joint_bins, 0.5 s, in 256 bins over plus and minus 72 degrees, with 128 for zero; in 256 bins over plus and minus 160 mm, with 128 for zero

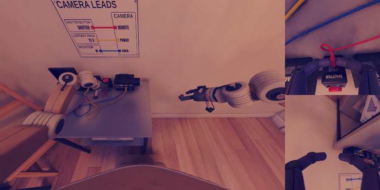R joints 66 62 -65 129 -56 -31 19, 450 -232 154, 61 35 -71, -50 86 0, 24, tips 0 -21 130, 0 20 131. L joints 46 16 -14 67 -59 -67 -25, 587 277 34, 47 -2 -88, 5 100 0, 6, tips 0 13 130, 0 -10 130. Torso joints 429. Base. Head 0 50. Camera 106 -1 563, 64 0 -77, 0 -100 0

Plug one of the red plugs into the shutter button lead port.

128 128 128 128 128 128 128 50 128 128 128 128 128 128 131 128 125 123 133 131 125 0 128 128 127 128 129 127 128 128 128 128 128 128
